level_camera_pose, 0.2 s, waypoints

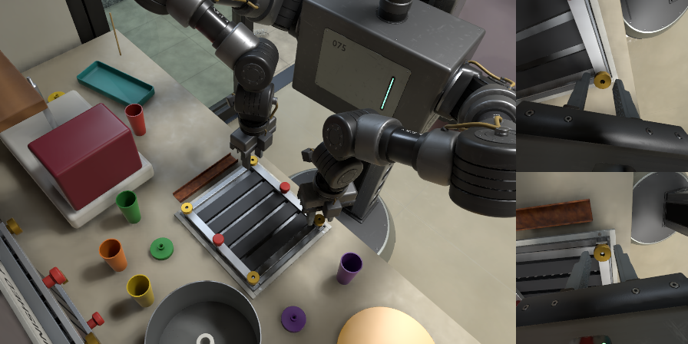R 12 836 631, 0 100 0, 65 0 76, 36. L 165 835 467, 0 100 0, 98 0 21, 36. Base. Camera 886, 3 82 58, 100 -3 0
R503709408500600500565500576036 L541709367500600500598500521036 B500500500

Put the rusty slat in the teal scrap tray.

R501705407500600500565500576000 L543702365500600500594500535036
